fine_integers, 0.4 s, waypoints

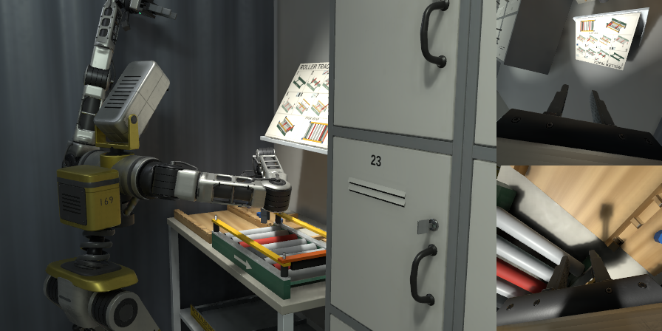R 448 -250 77, -1 0 -100, 89 45 0, 38. L 312 43 757, 40 -87 -28, 88 45 -13, 41. Camera -964 -1358 551, 76 63 -16, 64 -77 -1
44779,-24990,7728,-16375,-26737,27,3763,31175,4334,75740,9373,17139,-8643,4067

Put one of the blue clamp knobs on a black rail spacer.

58979,-18104,5571,-10871,-29467,-62,3763,31228,4392,75719,9384,17132,-8671,4067
